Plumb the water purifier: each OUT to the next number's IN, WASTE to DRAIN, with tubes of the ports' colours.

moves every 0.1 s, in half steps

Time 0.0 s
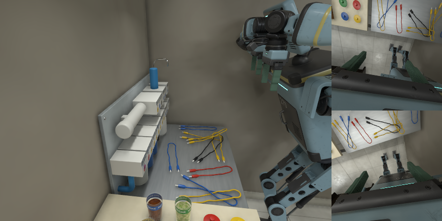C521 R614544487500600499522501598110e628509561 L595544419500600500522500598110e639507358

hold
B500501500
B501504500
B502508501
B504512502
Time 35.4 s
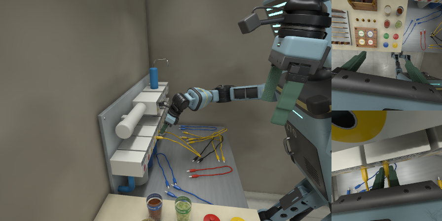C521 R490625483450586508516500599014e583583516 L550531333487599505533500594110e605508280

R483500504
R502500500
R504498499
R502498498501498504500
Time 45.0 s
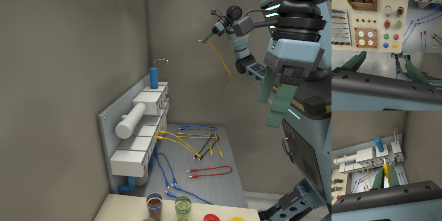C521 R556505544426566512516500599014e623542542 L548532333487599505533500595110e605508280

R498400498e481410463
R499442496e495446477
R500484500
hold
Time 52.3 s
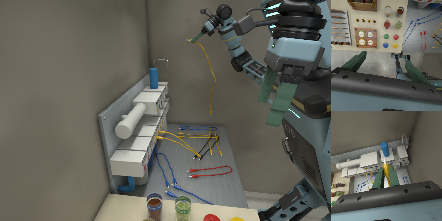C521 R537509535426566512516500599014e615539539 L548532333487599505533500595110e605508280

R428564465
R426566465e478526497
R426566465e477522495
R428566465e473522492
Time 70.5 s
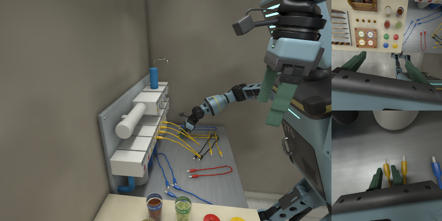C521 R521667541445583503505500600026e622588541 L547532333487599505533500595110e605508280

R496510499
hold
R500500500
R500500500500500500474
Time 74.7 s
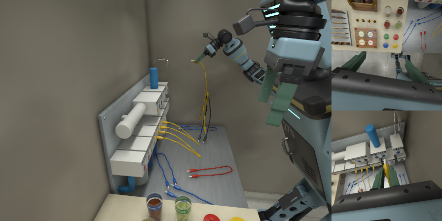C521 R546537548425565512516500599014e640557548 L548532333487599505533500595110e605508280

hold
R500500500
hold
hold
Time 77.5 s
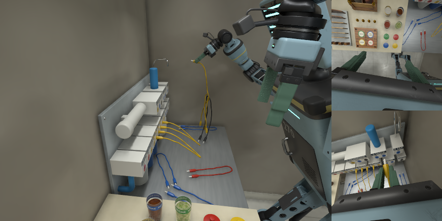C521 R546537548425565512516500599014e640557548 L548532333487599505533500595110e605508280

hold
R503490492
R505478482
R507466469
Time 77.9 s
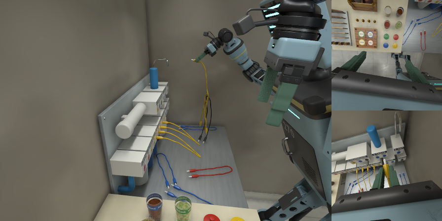C521 R547534545425565512516500599014e637556547 L548532333487599505533500595110e605508280

R508462459
R509466451
R508472443
R506482432
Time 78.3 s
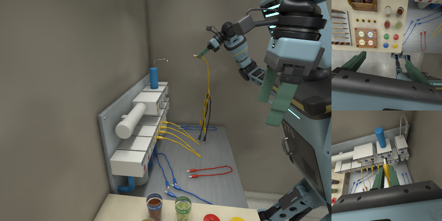C521 R549527533425565512516500599014e630554546 L548532333487599505533500595110e605508280

R505490424
R506494420
R506496418e467484489
R504498418e469480489
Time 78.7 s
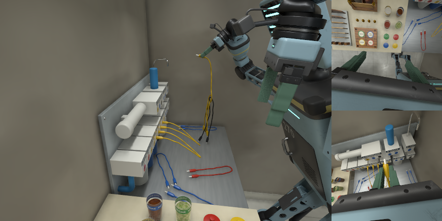C521 R550526518425565512516500599014e624551545 L548532333487599505533500595110e605508280

R502498419e473472488
R499498423e470470485
R499500427e474466484
R496500431e480460483
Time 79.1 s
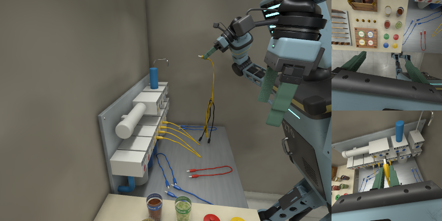C521 R550526501426566512516500599014e618545541 L548532333487599505533500595110e605508280

R493500434e480462483
R493502436e479464481
R493502440e478470483
R491504448e477474480
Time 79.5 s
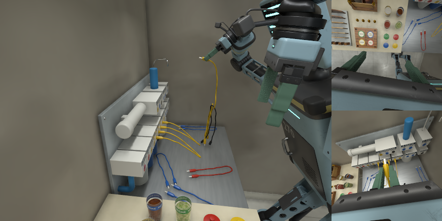C521 R548526487426566512516500599014e613537537 L548532333487599505533500595110e605508280

R492502456
R495504463e486480486
R495504467e494476487
R498502475
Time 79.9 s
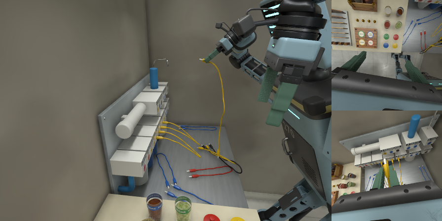C521 R547527479426566512516500599014e610532534 L548532333487599505533500595110e605508280

R498502486
R499502494
hold
R500500500
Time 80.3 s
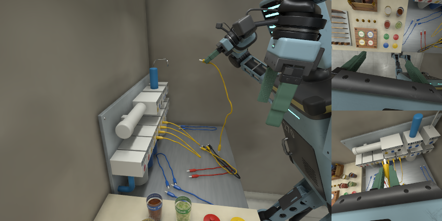C521 R547527476426566512516500599014e609531533 L548532333487599505533500595110e605508280

hold
hold
hold
hold
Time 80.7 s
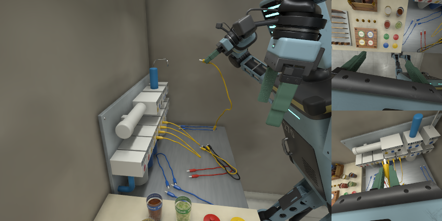C521 R547527476426566512516500599014e609531533 L548532333487599505533500595110e605508280

hold
hold
hold
hold
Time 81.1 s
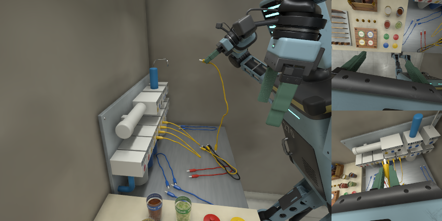C521 R547527476426566512516500599014e609531533 L548532333487599505533500595110e605508280

hold
hold
hold
hold
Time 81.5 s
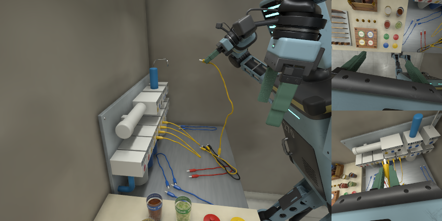C521 R547527476426566512516500599014e609531533 L548532333487599505533500595110e605508280

hold
hold
hold
hold
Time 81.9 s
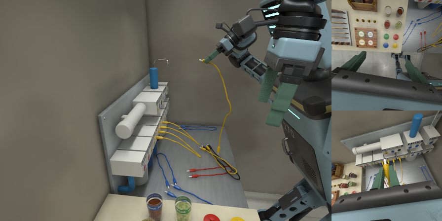C521 R547527476426566512516500599014e609531533 L548532333487599505533500595110e605508280

hold
hold
hold
hold
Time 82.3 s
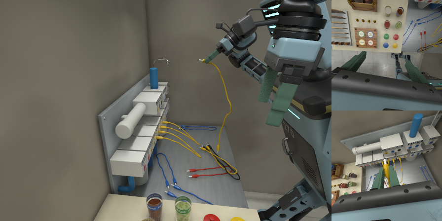C521 R547527476426566512516500599014e609531533 L548532333487599505533500595110e605508280

hold
hold
hold
hold
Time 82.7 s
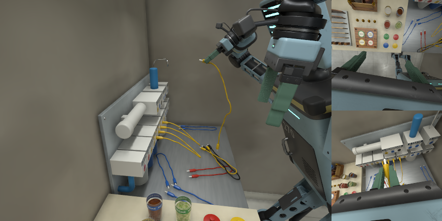C521 R547527476426566512516500599014e609531533 L548532333487599505533500595110e605508280

hold
hold
hold
hold
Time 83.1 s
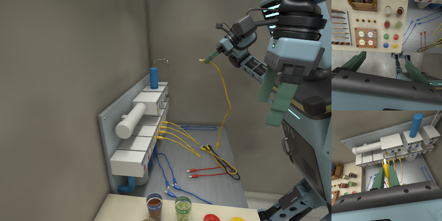C521 R547527476426566512516500599014e609531533 L548532333487599505533500595110e605508280

hold
hold
hold
hold
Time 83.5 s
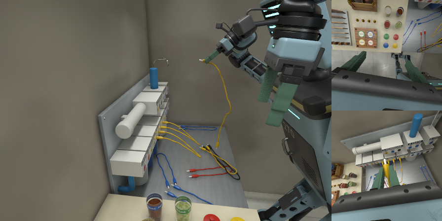C521 R547527476426566512516500599014e609531533 L548532333487599505533500595110e605508280

hold
hold
hold
hold
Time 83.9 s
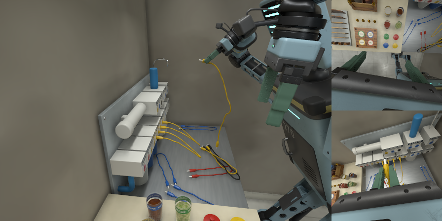C521 R547527476426566512516500599014e609531533 L548532333487599505533500595110e605508280

hold
hold
hold
hold
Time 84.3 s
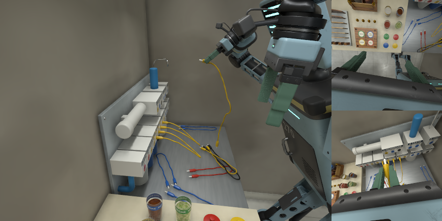C521 R547527476426566512516500599014e609531533 L548532333487599505533500595110e605508280

hold
hold
hold
hold
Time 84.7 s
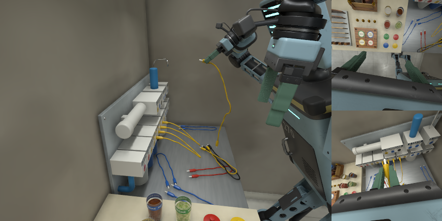C521 R547527476426566512516500599014e609531533 L548532333487599505533500595110e605508280

hold
hold
hold
hold
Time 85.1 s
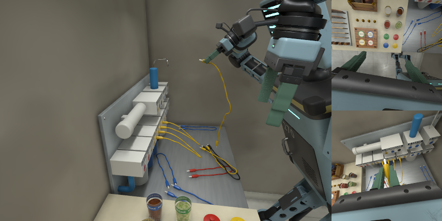C521 R547527476426566512516500599014e609531533 L548532333487599505533500595110e605508280

hold
hold
hold
hold
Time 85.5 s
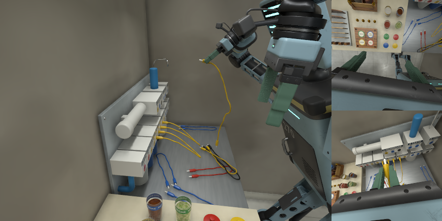C521 R547527476426566512516500599014e609531533 L548532333487599505533500595110e605508280

R503520510
R502542525
R497554550
R488554571
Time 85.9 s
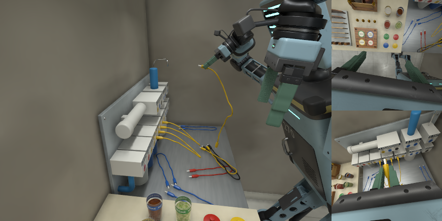C521 R546536484426566512516500599014e613537537 L548532333487599505533500595110e605508280

R473534589
R463512600
R464500606e549528521
R472500609
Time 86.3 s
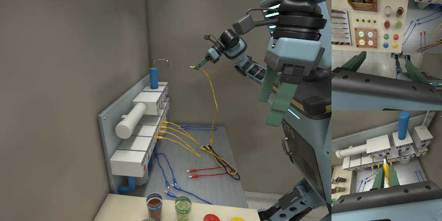C521 R539539506426566512516500599014e624546544 L547532333487599505533500595110e605508280

R486498609
R496500611
R506500610
R512502609
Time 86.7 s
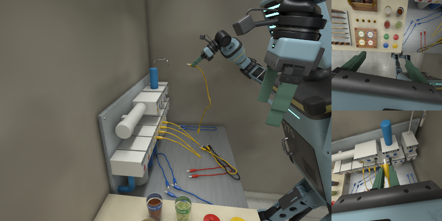C521 R538539531425566512516500599014e634552546 L548532333487599505533500595110e605508280

R514510595500500498500
R511524580
R506540557500500498500
R502556539501500496500
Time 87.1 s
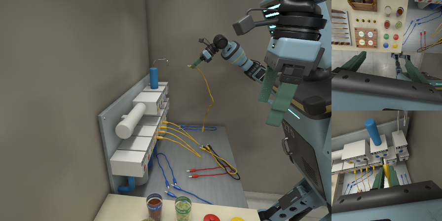C521 R540546546426567512516500599014e641555547 L548532333487599505533500595110e605508280

R498572516499500496500
R494584499499500496500
R488592488499500494500
R481596479499500492500
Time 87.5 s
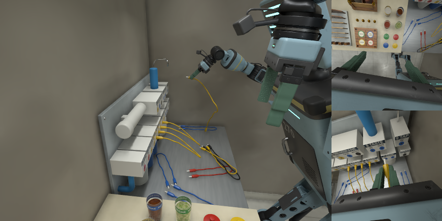C521 R538565546429570512516500599014e646559548 L548532333487599505533500595110e605508280

R470602469497500490500
R463604464497500490500
R457606459498500488500e460508500
R456608457498500488500e450504499
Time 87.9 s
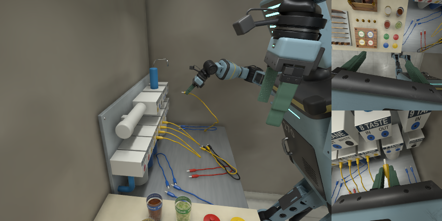C521 R530588538436576510516500599014e641561548 L548532333487599505533500595110e605508280

R454608455498500488500
R454608455498500488500
R454608455498500488500
R451604459500500488500
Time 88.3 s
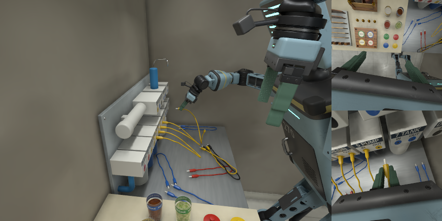C521 R519612528443582509516500599014e626565546 L548532333487599505533500595110e605508280

R443586474499500490500
R435562487
R444538498
R459518504500500500500e464502485
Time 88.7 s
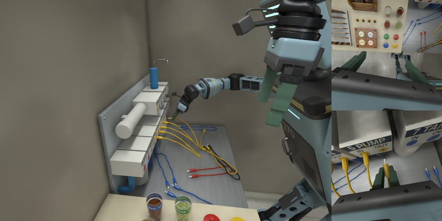C521 R507624526446584509516500599014e612570541 L547532333487599505533500595110e605508280

R479504505
R494500501
hold
hold
hold
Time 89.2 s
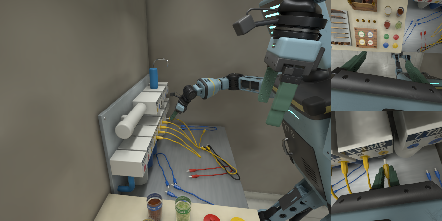C521 R505624526446584509516500599014e609569540 L548532333487599505533500595110e605508280

R492498503
R481498505
R477500505
R475500502
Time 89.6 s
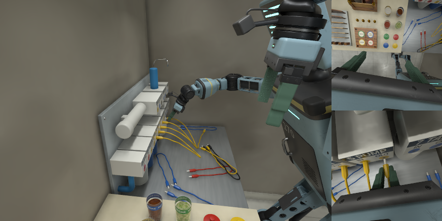C521 R501624527446584509516500599014e606570538 L548532333487599505533500595110e605508280

R469500506
R463498507
R458498508
R454500509
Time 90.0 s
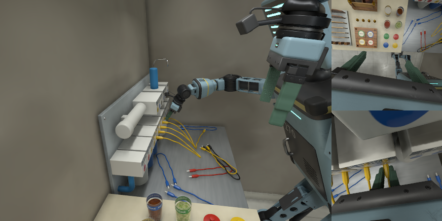C521 R497624528449585508516500599014e601570535 L549532332487599505533500595110e605508280

R456500510
R466498509
R485498506
R504498503
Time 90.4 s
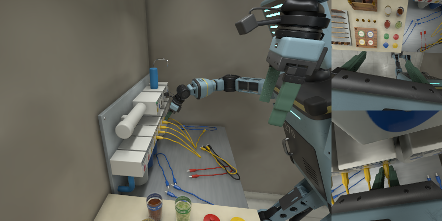C521 R497625528448585509516500599014e600571535 L548532333487599505533500595110e605508280

R506498501
R506496499
R504496499
hold
R502498500500500500500 B500500500
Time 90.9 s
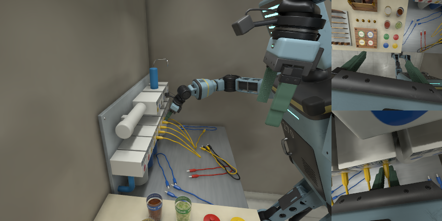C521 R497625528447584509516500599014e602571536 L547532333487599505532500595110e605508280

hold
hold
hold
R502498500500500500512
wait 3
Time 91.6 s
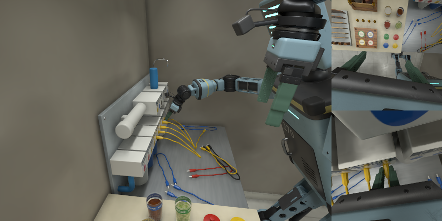C521 R497625528447584509516500599014e602571536 L547532333487599505532500595110e605508280

hold
hold
hold
R508486497
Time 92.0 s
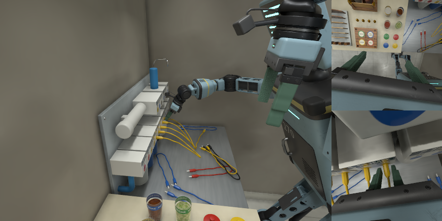C521 R497624528447584509516500599026e602571536 L548532333487599505532500595110e605508280

R523468495
R545454494500510502500
R570456494500526500500
R587470499500542500500
